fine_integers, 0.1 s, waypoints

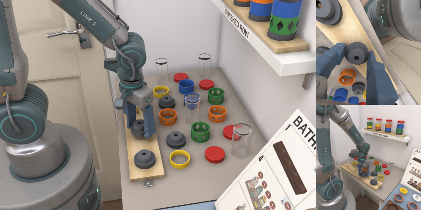R 290 119 45, -9 5 -99, -86 49 10, 57. Camera 509 -570 639, -16 79 -59, 99 16 -5
28991,11946,4526,15496,-26694,-1402,5685

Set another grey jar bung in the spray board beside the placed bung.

29015,12005,2660,15645,-26638,-1274,5061
